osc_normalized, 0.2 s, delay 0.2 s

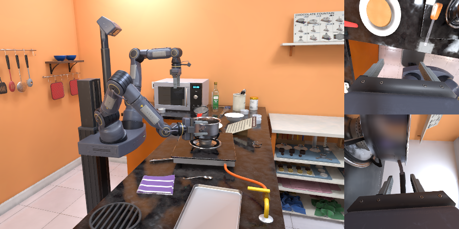R 610 -188 1045, 86 51 -7, -1 15 99, 48. L 360 263 1207, 0 1 -100, 1 -100 -1, 98. Base. Camera 746 -1455 1430, -23 94 -24, 97 24 -1

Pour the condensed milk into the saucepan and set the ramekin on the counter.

[-0.140, -0.080, 0.010, 0.000, 0.000, 0.000, 0.13, -0.112, 0.246, -0.103, 0.085, -0.057, 0.199, -0.78, 0.000, 0.000, 0.000]
